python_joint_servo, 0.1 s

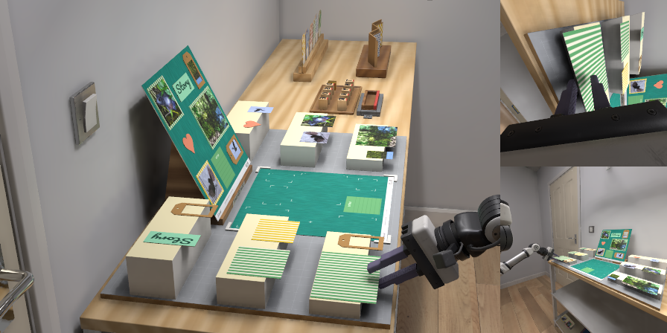R joints -106 47 81 120 118 60 99, 715 256 52, 83 -15 -54, 54 -10 84, 24. Torso joints 613. Base. Camera 870 1349 746, 5 -91 -41, -100 -4 -3
arm.servo_j([-1.857, 0.827, 1.408, 2.093, 2.052, 1.043, 1.733])
arm.gripper.move(0.024)
torso.move(0.613)
base.move(0.000, 0.000, 0.000)

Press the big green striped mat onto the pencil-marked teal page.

arm.servo_j([-1.825, 0.833, 1.398, 2.077, 2.063, 1.034, 1.719])
